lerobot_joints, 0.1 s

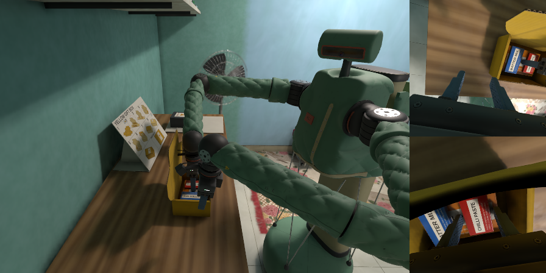R joints 95 29 -105 104 92 -77 95, 736 -10 41, -1 0 -100, -35 -94 0, 60. L joints 83 54 -76 108 91 -86 34, 771 238 171, 10 -22 -97, -34 -92 17, 50. Torso joints 582. Base. Camera 939 815 689, -26 -86 -44, -96 29 0
{"right_j1.pos": 95.4, "right_j2.pos": 28.7, "right_j3.pos": -104.8, "right_j4.pos": 103.9, "right_j5.pos": 91.6, "right_j6.pos": -76.7, "right_j7.pos": 94.8, "right_grip.pos": 55, "left_j1.pos": 83.3, "left_j2.pos": 53.7, "left_j3.pos": -75.9, "left_j4.pos": 108.1, "left_j5.pos": 91.2, "left_j6.pos": -85.6, "left_j7.pos": 34.3, "left_grip.pos": 46, "t1.pos": 582.4, "forward.pos": 0.0, "left.pos": 0.0, "turn_left.pos": 0.0}

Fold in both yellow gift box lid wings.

{"right_j1.pos": 95.6, "right_j2.pos": 28.8, "right_j3.pos": -104.6, "right_j4.pos": 104.1, "right_j5.pos": 91.8, "right_j6.pos": -77.0, "right_j7.pos": 94.9, "right_grip.pos": 55, "left_j1.pos": 83.1, "left_j2.pos": 53.7, "left_j3.pos": -75.6, "left_j4.pos": 108.0, "left_j5.pos": 91.5, "left_j6.pos": -85.2, "left_j7.pos": 32.2, "left_grip.pos": 46, "t1.pos": 582.6, "forward.pos": 0.0, "left.pos": 0.0, "turn_left.pos": 0.0}
